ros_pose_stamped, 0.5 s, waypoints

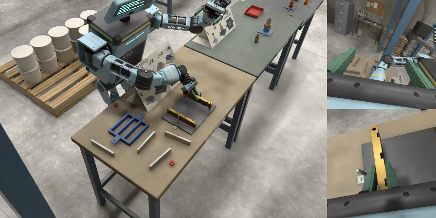R 564 88 915, 72 -1 -70, -1 -100 0, 18. L 494 195 1413, 0 -100 -7, -99 -1 15, 110. Base. Camera 1203 -1174 2278, -40 56 -73, 80 59 1
right_pose: {position: {x: 0.5639, y: 0.0876, z: 0.9154}, orientation: {x: 0.921, y: -0.002, z: 0.389, w: 0.003}}
right_gripper: {position: 0.0179}
left_pose: {position: {x: 0.4936, y: 0.1952, z: 1.4130}, orientation: {x: 0.556, y: -0.476, z: 0.445, w: 0.516}}
left_gripper: {position: 0.1100}
base: {forward: 0.0000, left: 0.0000, turn_left: 0.000}

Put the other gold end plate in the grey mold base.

right_pose: {position: {x: 0.5634, y: 0.0865, z: 0.9026}, orientation: {x: 0.920, y: -0.003, z: 0.392, w: 0.000}}
right_gripper: {position: 0.0089}
left_pose: {position: {x: 0.4925, y: 0.1950, z: 1.4135}, orientation: {x: 0.556, y: -0.477, z: 0.445, w: 0.516}}
base: {forward: -0.0001, left: -0.0001, turn_left: 0.000}
